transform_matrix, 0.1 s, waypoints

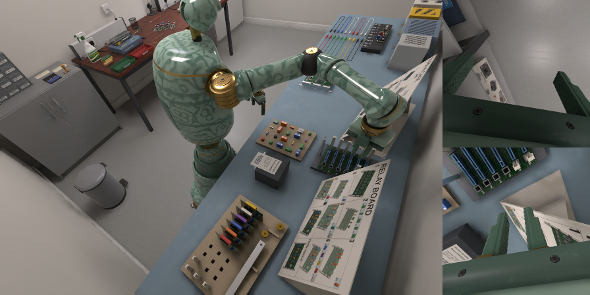R 371 -612 1041, 2 0 -100, 25 -97 0, 22. L 398 105 706, 0 0 -100, 0 100 0, 110. Base. Camera -166 -869 1697, 16 62 -77, 89 -42 -15
right matrix: 0.968 0.252 0.017 0.371 0.252 -0.968 0.001 -0.612 0.017 0.003 -1.000 1.041; gripper: 0.022
left matrix: -1.000 0.000 -0.001 0.398 0.000 1.000 0.000 0.105 0.001 0.000 -1.000 0.706; gripper: 0.110
base: 0.000 0.000 0.000

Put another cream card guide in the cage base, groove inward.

right matrix: 0.999 0.045 0.009 0.267 0.045 -0.999 0.005 -0.612 0.009 -0.005 -1.000 1.037
left matrix: -1.000 0.000 0.000 0.398 0.000 1.000 0.000 0.105 0.000 0.000 -1.000 0.706
base: 0.000 0.000 -0.001
